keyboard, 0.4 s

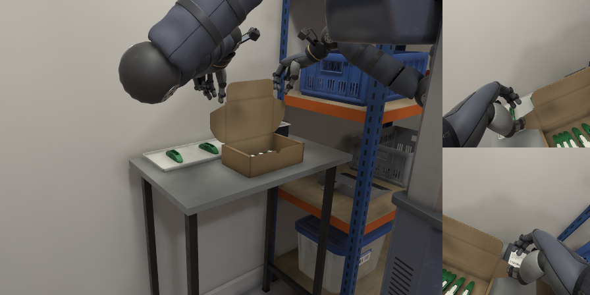R 199 178 1116, -32 95 -2, -53 -16 84, 28, tips 15 25 124, 24 68 125, 6 68 125, -10 40 66, -21 39 59. L -15 178 966, 13 95 29, 61 16 -78, 27, tips 15 -26 124, 24 -68 125, 6 -67 125, -10 -41 66, -22 -39 60. Base. Camera 395, 0 33 95, 100 0 0

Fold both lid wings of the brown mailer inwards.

R> a6 f26 s2 x1 L> d7 f26 w6
